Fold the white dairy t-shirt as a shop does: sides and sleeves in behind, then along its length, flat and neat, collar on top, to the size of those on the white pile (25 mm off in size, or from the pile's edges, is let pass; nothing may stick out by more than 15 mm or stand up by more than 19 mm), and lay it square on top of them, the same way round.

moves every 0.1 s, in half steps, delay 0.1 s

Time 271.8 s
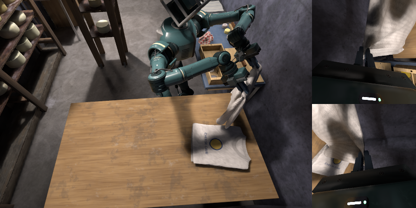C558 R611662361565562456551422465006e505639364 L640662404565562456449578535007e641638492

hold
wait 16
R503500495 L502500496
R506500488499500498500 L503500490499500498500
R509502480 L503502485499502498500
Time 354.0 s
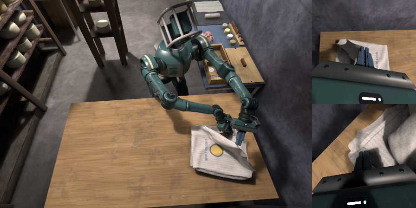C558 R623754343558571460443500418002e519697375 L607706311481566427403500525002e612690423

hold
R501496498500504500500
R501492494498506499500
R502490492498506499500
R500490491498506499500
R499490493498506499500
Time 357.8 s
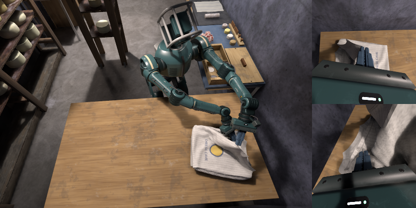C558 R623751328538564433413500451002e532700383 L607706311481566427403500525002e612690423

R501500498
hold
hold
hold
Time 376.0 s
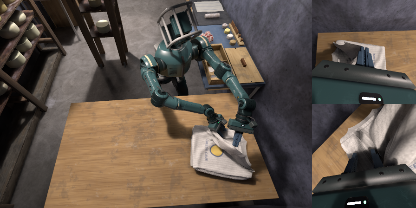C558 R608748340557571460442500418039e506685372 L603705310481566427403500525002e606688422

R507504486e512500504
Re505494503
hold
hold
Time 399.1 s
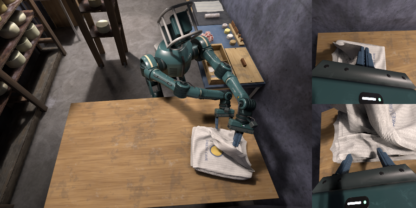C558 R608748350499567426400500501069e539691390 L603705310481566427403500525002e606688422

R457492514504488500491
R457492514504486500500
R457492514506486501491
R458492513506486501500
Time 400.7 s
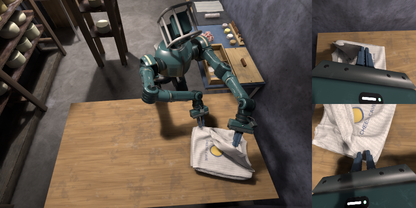C558 R573745353522577440406500465013e493676372 L603705310481566427403500525002e606688422

R500500500
R498502499
R500510496
R502518492
R503522490
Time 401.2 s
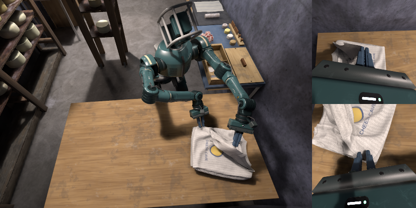C558 R573746353522577440406500465013e493677372 L603705310481566427403500525002e606688422

R500522491
R500518496
R501512498
R500510500
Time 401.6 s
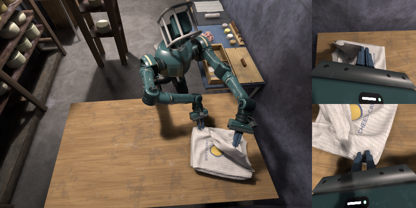C558 R574750351522577440406500465013e494679371 L603705310481566427403500525002e606688422

R500510500
R500512500
R500510500
R500508500
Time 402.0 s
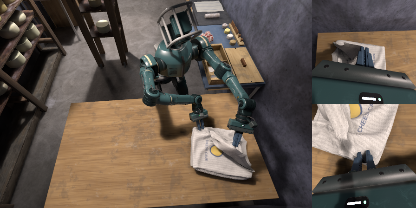C558 R574752351522577440406500465013e494681371 L603705310481566427403500525002e606688422

R500506500
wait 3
R498506499
R496506500
R494506499
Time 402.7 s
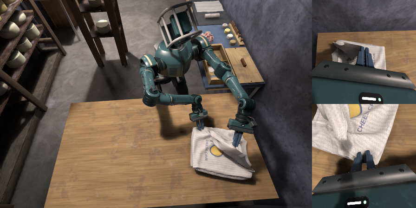C558 R574752351522576439406500465013e494681371 L603705310481566427403500525002e606688422

R493504501
R490504502
R490504502
R490504502
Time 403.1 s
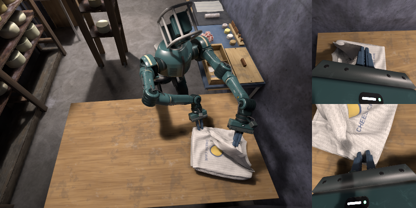C558 R573752351523576439406500465013e493681371 L603705310481566427403500525002e606688422

R488504501
R489504499
R491504500
R490504502
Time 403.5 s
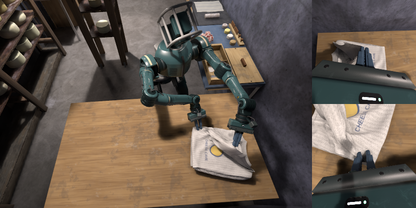C558 R571753352523576440406500465013e492681371 L603705310481566427403500525002e606688422

R488504501
R488504501
R490502502
R490502502
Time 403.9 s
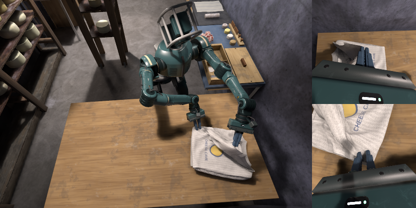C558 R569753352523576440406500465013e490681370 L603705310481566427403500525002e606688422

R491502500
R494502499
hold
hold
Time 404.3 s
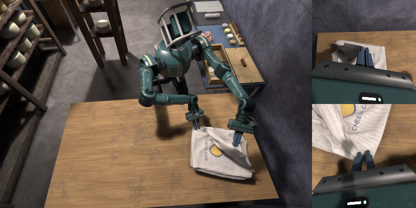C558 R568753352523577440406500465013e489681370 L603705310481566427403500525002e606688422

R499490502e498486504
R498480504
R500474504
R504474504498502499508
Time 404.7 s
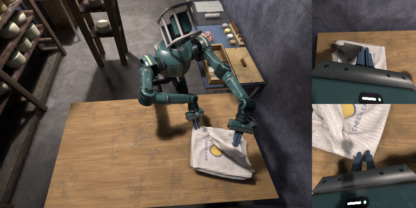C558 R567751353522577440406500465013e489679371 L603705310481566427403500525002e606688422

R521482508495506497500
R537490512490510497511
R545494513486512497500
R546496512484512496508
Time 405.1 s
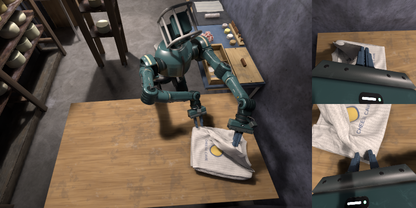C558 R572747354521574436405500469029e494677372 L603705310481566427403500525002e606688422

R544496511487512496500e568500516
R543496512487512496509
R545494513487512496500
R544496511487512496508
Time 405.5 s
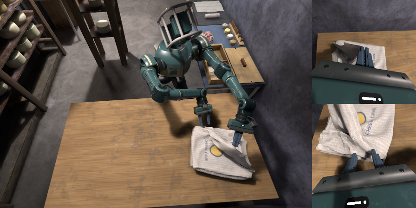C558 R581746357516566426402499478046e509678375 L603705310481566427403500525002e606688422

R543502499486512497500
R540506487487512498508
R541506480489512499500
R541506480487510498509
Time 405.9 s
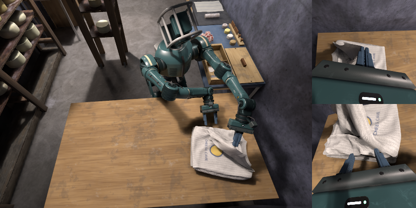C558 R591746356510558419401500488062e522681380 L603705310481566427403500525002e606688422

R541506480487510498500
R539508479489512499508
R541508480489512499500
R538506483489510499500
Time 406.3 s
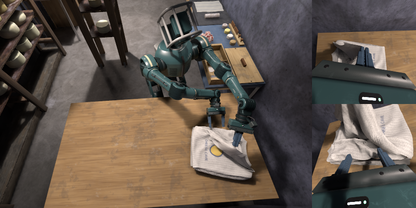C558 R600747352503550414400500497079e532687385 L603705310481566427403500525002e606688422

R523502489492504498500
hold
R500500500500500500500
hold
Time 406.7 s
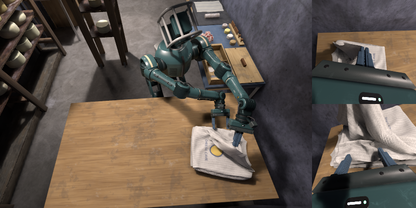C558 R605748349499545411400500501079e538692389 L603705310481566427403500525002e606688422

hold
hold
R501506498
R500512496
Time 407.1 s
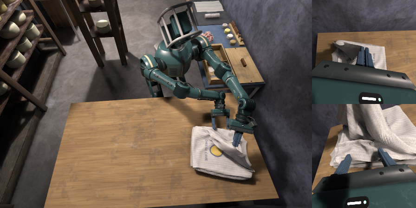C558 R605748349499546411400500501079e539692389 L603705310481566427403500525002e606688422

R500516496
R499516497
R499518497e500522496
R499516497e495522493
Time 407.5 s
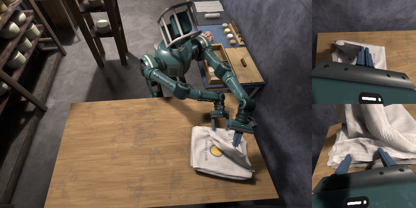C558 R605752348499546411400500501079e539694389 L603705310481566427403500525002e606688422

R499510497e497512496
Re498504499
hold
hold
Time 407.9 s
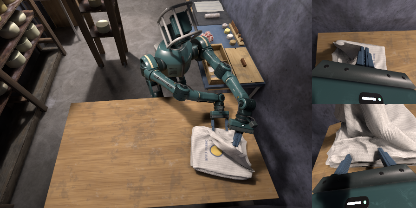C558 R605753348499545411400500501079e539697389 L603705310481566427403500525002e605688422

hold
hold
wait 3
L506504505
L513510511503500499500
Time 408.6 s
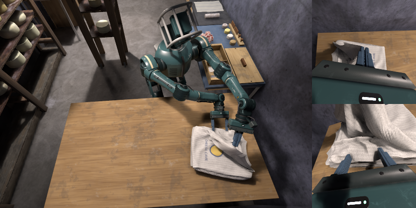C558 R605753348499545411400500501079e539697389 L603705310481566427403500525002e605688422

L520516514504498500500
L517514515504498500500
L518516518505500498500
L520518519507500499500
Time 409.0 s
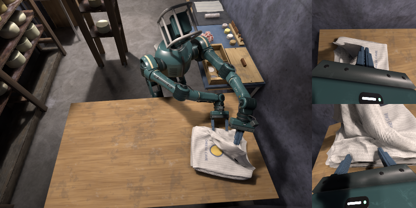C558 R605753348499545411400499501079e539697389 L606708313483568429403500524002e614691424

L521518517507498499500
L522518518507498499500
L523520521507498499500
L523522521507498499500
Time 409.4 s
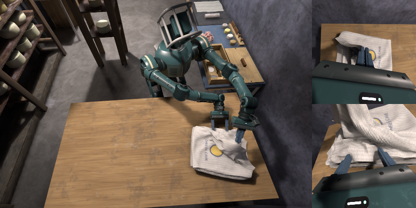C558 R605753348499545411400499501079e539697389 L611712317484572433403499523002e620694426

L523524521507498499500
L523524521507498499500
L525524521508498497500
L523526521508498497500
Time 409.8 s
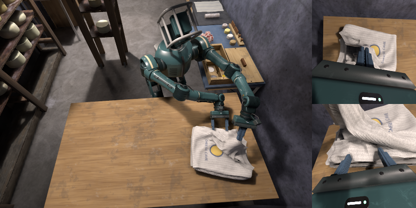C558 R605753348499545411400499501079e539697389 L616717322486576436402499521002e626696429

L523528521507498499500
L523528521507498499500
L523526521507498499500
L523528521508498497500
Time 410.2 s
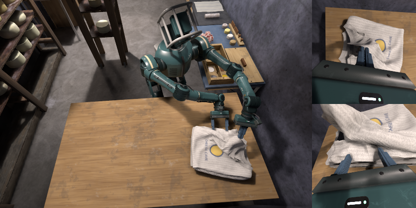C558 R605753348499545411400499501079e539697389 L621723327488579440402499519002e631699431

L522528518508498497500
L521528517507496499500
L521528517507496499500
L521528517507498499500
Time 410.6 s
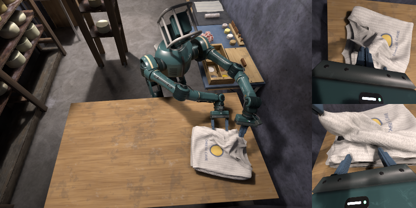C558 R605753348499545411400499501079e539697389 L626729331490583444401499517002e634701434

L519526516507498499500
L519526516507498499500
L517524515507498499500
L513524513
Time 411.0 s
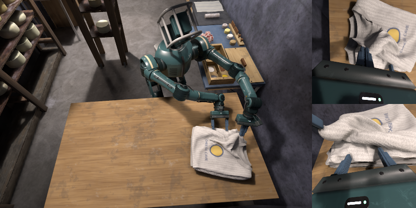C558 R605753348499545411400499501079e539697389 L630734335492585449401499515002e637703436

L514524512505498498500e504516502
L514522512505498498500
L511520510504498500500
L512518508504498500500
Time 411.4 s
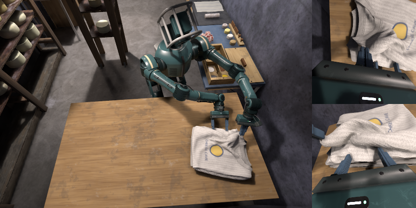C558 R605753348499545411400500501079e539697389 L633739337493587452401500514002e638706437

L506510505
hold
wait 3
L501500498
L499500497
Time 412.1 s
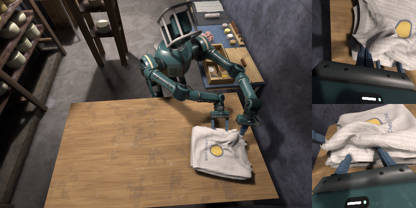C558 R605753348499545411400499501079e539697389 L634741338493588453401499513002e639707438

L499500497
hold
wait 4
L504500502501500498500
L504502504503500499500
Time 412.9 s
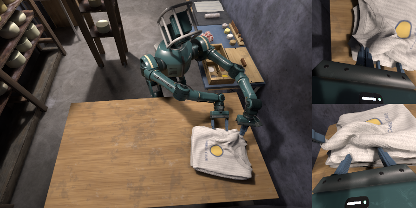C558 R605753348499545411400499501079e539697389 L634741338493588453401499513002e639707437

L508502506
L510502507503500499500
L512502508504498500500
L512502508504498500500
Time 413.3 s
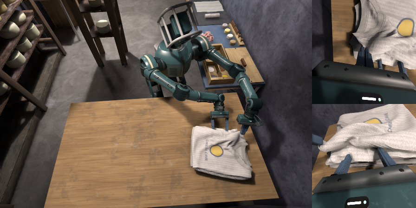C558 R605753348499545411400499501079e539697389 L636741340494589455401500513002e639707438

L513502511505498498500
L513502511
L513502511504498500500
L513502511504498500500
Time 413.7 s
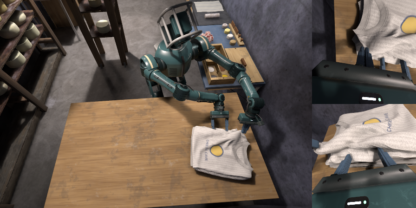C558 R605753348499545411400499501079e539697389 L639741342495590458401500512002e640706439

L512500508505500498500
L510502507
L506502505503498499500
L506502505
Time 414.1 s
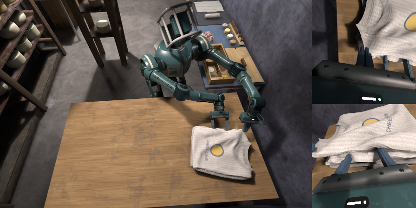C558 R605753348499545411400499501079e539697389 L641742344496592460401500511002e640705439

hold
L502502501
hold
hold
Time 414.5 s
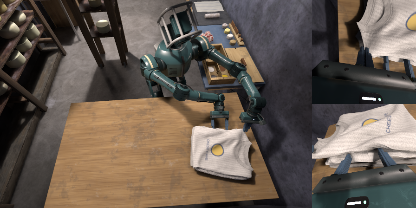C558 R605753348499545411400499501079e539697389 L642742344496592461401500510002e641706439

L500500500
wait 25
R499498506
R499492515
R500488518
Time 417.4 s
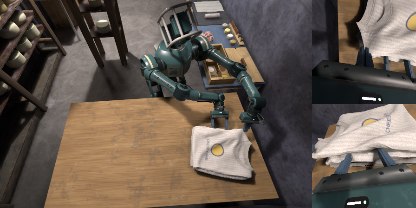C558 R605753349499546411400500501079e539696389 L642742344496592461401500510002e641706440

R501488521
R501488525
R499488529
R499488529
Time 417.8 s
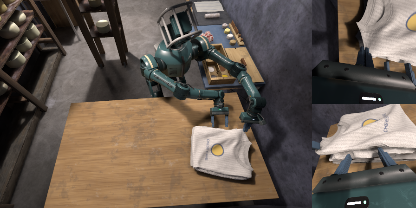C558 R605750354499546411400500501079e539694389 L642742344496592461401500510002e641706440

R496490527500498500492
R481490520504494500500 L500502500
R466490510511488501488
R458490504513486502500 L498502499
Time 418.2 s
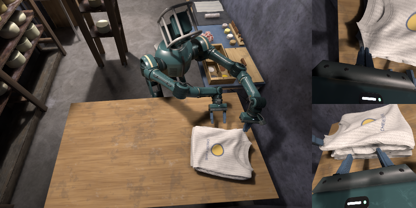C558 R602748359502548412400500498066e538692389 L642742344496592461401500510002e641706440

R458492504513486502491 L498502499
R458492504514486503500
R457492505514486503491 L500502500
R457492505513486502500 L500502500
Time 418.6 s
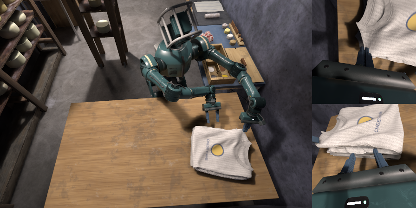C558 R593746360511557418401499487049e525685381 L641742344496592461401500510002e641706440

R459492502513486502492 L500504500
R462494492512486504500
R465500485513486504491 L498502499
R468502479513486504500
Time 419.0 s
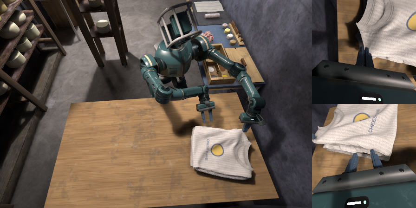C558 R584744360518564426403500476033e512682375 L641743344496592461401500510002e641706440

R466500479512484504491 L498502499
R466500479512484504500
R466502479513486504491 L501502498
R466502479513486506500 L501502498
